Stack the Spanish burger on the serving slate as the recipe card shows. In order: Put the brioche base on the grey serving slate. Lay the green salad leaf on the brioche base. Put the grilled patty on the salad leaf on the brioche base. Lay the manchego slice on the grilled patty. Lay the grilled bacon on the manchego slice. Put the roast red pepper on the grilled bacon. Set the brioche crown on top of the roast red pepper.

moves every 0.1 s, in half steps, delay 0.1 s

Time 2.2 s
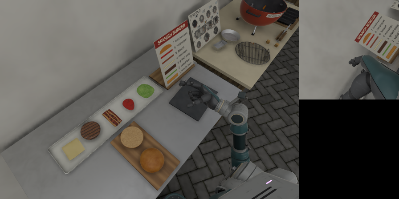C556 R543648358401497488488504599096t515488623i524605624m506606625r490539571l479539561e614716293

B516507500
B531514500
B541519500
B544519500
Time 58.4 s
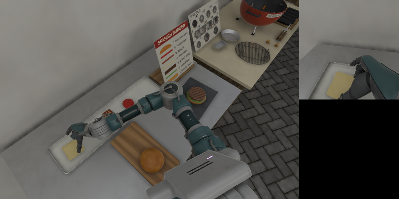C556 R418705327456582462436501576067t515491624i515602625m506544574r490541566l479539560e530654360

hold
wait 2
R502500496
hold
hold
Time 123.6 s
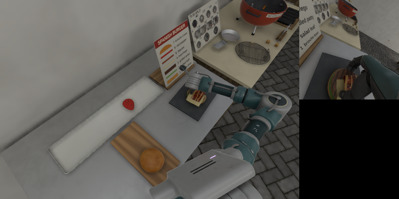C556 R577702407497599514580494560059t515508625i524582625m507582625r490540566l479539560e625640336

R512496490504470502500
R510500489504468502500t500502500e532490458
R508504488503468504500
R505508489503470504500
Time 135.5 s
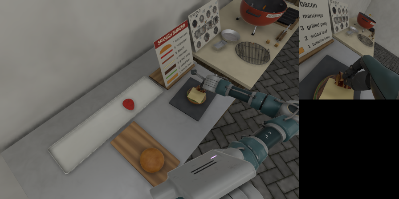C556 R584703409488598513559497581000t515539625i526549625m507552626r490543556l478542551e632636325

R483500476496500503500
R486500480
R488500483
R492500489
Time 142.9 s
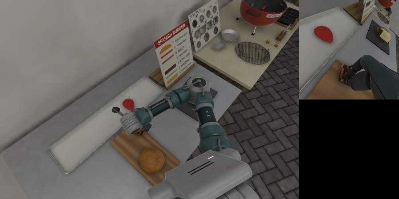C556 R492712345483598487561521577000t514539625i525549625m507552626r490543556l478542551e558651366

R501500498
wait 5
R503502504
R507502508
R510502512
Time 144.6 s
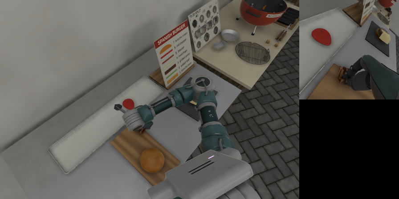C556 R495709348483598486561521576000t514539625i525549625m507552626r490543556l478542551e562649366

R523452518496504498500e529450501
R532458527496506498500e543462499
R537472534496506498500
R539492539
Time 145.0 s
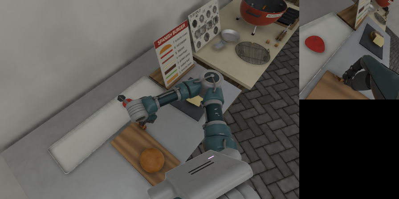C556 R501700354483597485564523574000t514539625i525549625m507552626r490543556l478542551e570641366

R535510537
R520528523
R506538505501500498500
R491530487
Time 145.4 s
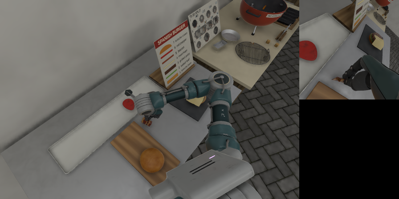C556 R506705359484597484564523573000t514539625i525549625m507552626r490543556l478542551e576643365

R481514475
R475502470
R476498468
R477500469e471500504
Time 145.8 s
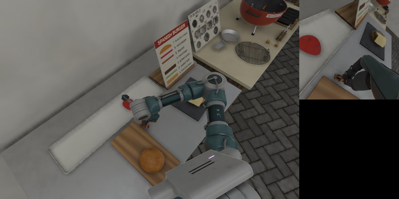C556 R501707354484598485564522573000t514539625i525549625m507552626r490543556l478542551e570645366

R476504471e471500504
R478510472e468504502
R479516474
R482518478
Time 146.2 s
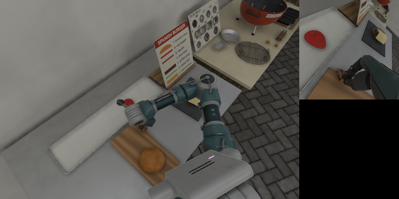C556 R497709349484598485564522574000t514539625i525549625m507552626r490543556l478542551e563646366

R486518482
R493514488
R498506495499500502500
hold
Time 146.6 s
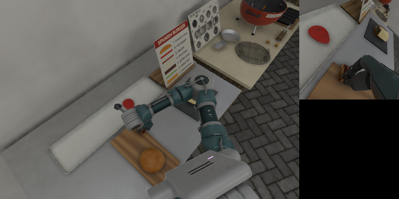C556 R495712347484597484564522573000t514539625i525548625m507552626r490543556l478542551e560647366

hold
R495500493t502517494
R490498488t502507497i499501500m500500498r500499502l500499501
R488498488t501489499i500517502m500516500r500499503l501499503
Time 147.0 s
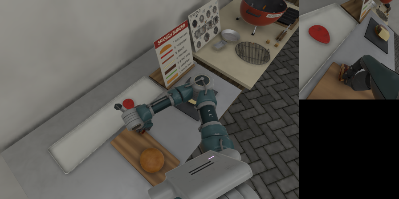C556 R494712346483597484564523573000t514539625i525549625m507553626r490543556l478542551e559647366

R492498489t501477499i500526501m500524499r500498508l501498507
R495498491t501474500i499528499m499522500r500499505l501498505
R495498491t500482500i498519498m499516500l500499502
R493498488t500493500i498517498m499511500r500500502l500500502
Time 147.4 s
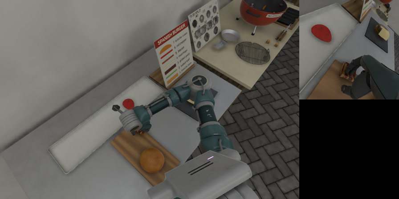C556 R492711344483597484564523573044t515516625i524574625m506575625r490541562l479539557e557648366

R491498482i499512499m500508500l500500502
R489500477i499509499m500506500r500500502
R488500474r500500502l501500501
R486500473i500501500l501500501
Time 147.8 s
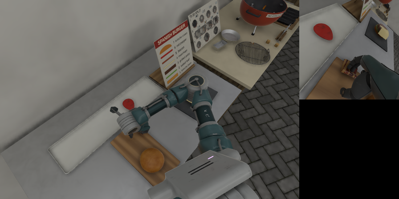C556 R490711341484597485564522573057t515514625i522586624m506584625r490541565l478539559e553648366

R485500472i501498501m500498501r500499501
R486500473i501494502m500497501r500499501e475492497
R486498473i501494501m500496501e473486496
R485494475i501494501e475482497
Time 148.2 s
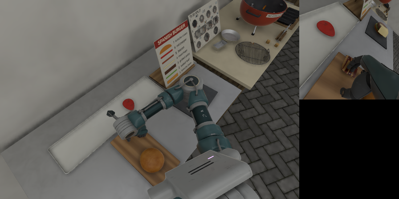C556 R487711336484597485564522574053t515514625i523582625m506582626r490540566l479539559e548647365

R488488479m500497500e478482496
R494474481502498505500e493474501
R498460486504496511500e507470504
R504448495505494513500e523452502
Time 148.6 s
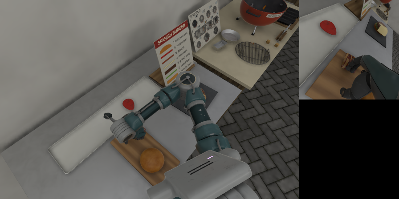C556 R486706333480597485562524575050t515514625i524579626m506579626r490540566l479539559e545642365

R508438506505494513500e536444504
R515440514505494513500e551460505
R517446520505494513500e556470503
R512470512503496508500e539484501
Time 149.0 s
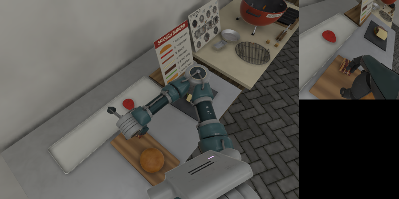C556 R488694336471595488556527578050t515514625i524579626m506579626r490540566l479539559e554633366

R503486504e517498502
Re504504502
R499500497
hold
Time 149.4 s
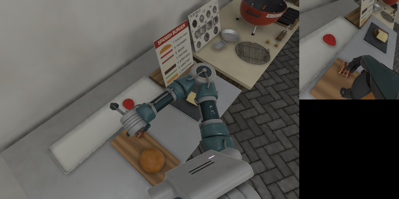C556 R488693337470595488555528578050t515514625i524579626m506579626r490540566l479539559e556632366

hold
hold
R510488516502500501500t500505500i499493500m500494500
R520478536505500503500t500511500i499488500m500488500
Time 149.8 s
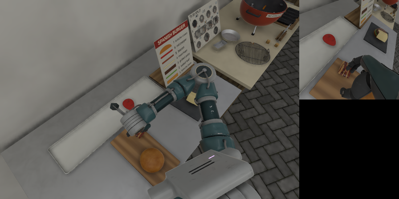C556 R489692338470595488555527579048t515515625i524578626m506578626r490540566l479539559e557632366

R533478561509498504500t500511500i500487500m500488500
R538488577511498505500t500512500i500487500m500487500
R543498590511498505500t500511500i500493500m500494500e593508488
R546504592513498504500t500505499i500495499m500494499e593510483
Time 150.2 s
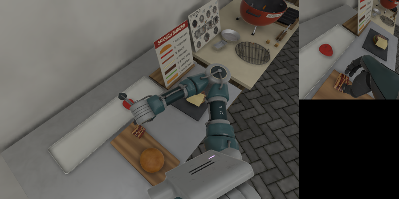C556 R497689353467594493554524581019t515529625i524562626m506563626r490540566l479539559e574633365

R553508588515498505500t500505499e600514478
R560508583515498505500t500503499i500497499m500496499r500500499e599516470
R570504575513498504500t500501500i500500501m500499500r501500500
R582502565513500502500t500501500i500499500m500499500r500500499
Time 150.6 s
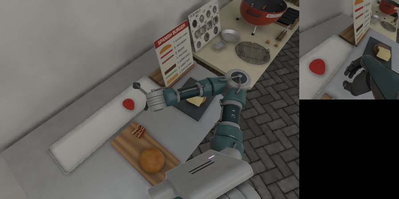C556 R509691372464593501551518584011t515533624i524559625m506559625r490540566l479539559e594636359

R591502551513500500500t500506498i499497499m500497499r500500498l500500499
R595500542512500499500t500500501i500501499m500501500r499500500l500500501
R600496533511500496500i500502500r500500501l500500501
R602494528509502495500t500497501l500500501
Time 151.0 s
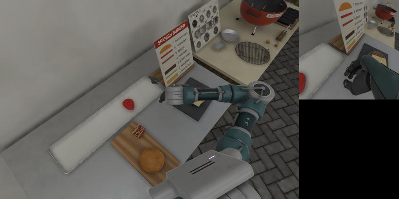C556 R528691382465593508551512585011t515534624i523559625m506559625r490540566l479539560e614641346

R602492523508502493500t500499500
R602490523507502490500
R601490525504504487500
R600490529503506484500
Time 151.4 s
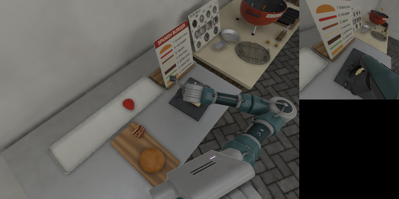C556 R550689387471595513553505585012t515533624i524560625m506560625r490540566l479539560e629644331

R596496536500508482500e533512451
R592504540501508480500e518512467
R575522541500508482500
R558538535499506484500
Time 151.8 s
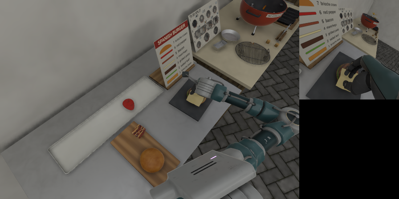C556 R569691395484598514557498582012t515533624i524560625m506560625r490540566l479539560e633646324

R539542526501504489500
R523536516
R511522505501502498500
hold
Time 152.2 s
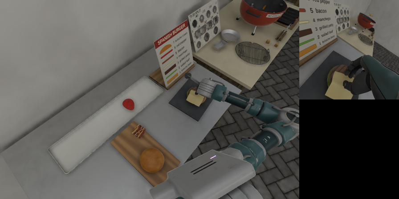C556 R576698400489598514559495581012t515533624i524560625m506560625r490540566l479539560e634645323

hold
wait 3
R497498496
hold
hold
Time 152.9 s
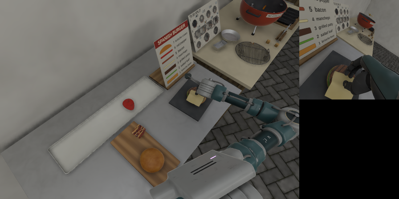C556 R575698399489598514559495581012t515533624i524560625m506560625r490540566l479539560e633645324

hold
R501506498
R501514498499500502500
R501518498
R500518500
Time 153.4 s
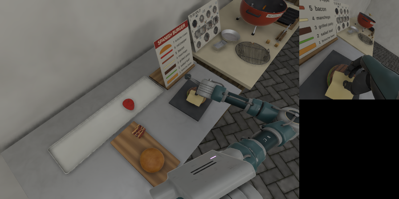C556 R575700399488598514559496581012t515533624i524560625m506560625r490540566l479539560e633645324

R500518500
R500518500499500502500
R499512497
hold
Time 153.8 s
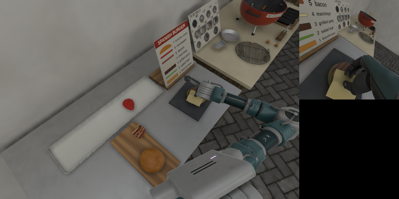C556 R576704400488598513559497581012t515533624i524560625m506560625r490540566l479539560e633645324

hold
hold
hold
R503500504
